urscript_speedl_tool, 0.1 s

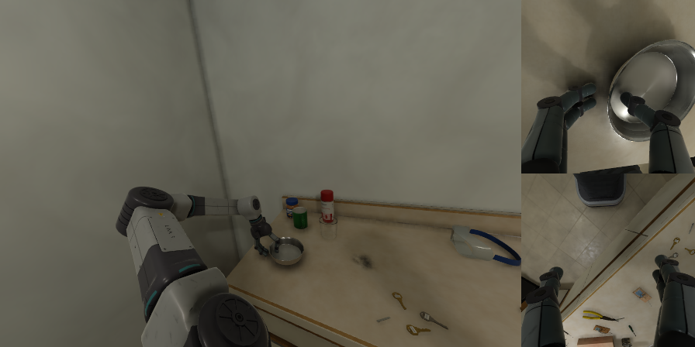R 385 302 65, 0 100 0, -28 0 96, 126, tips 0 -75 146, 12 74 147, -12 74 147. L -25 528 659, 26 96 -1, 93 -26 -25, 34, tips 0 26 145, 12 -25 147, -12 -25 147. Camera 551, -3 25 97, 99 13 0

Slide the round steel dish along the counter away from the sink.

speedl(in_tool([0.000, 0.000, 0.000, 0.00, 0.00, 0.00]), a=5) # right
rq_move(0) # right
set_thumb([0.000, 0.000, 0.000]) # right
set_index([0.000, 0.000, 0.000]) # right
set_middle([0.000, 0.000, 0.000]) # right
speedl(in_tool([0.000, 0.000, 0.000, 0.00, 0.00, 0.00]), a=5) # left
rq_move(189) # left
set_thumb([0.000, -0.019, 0.005]) # left
set_index([0.000, 0.023, -0.002]) # left
set_middle([0.000, 0.023, -0.002]) # left
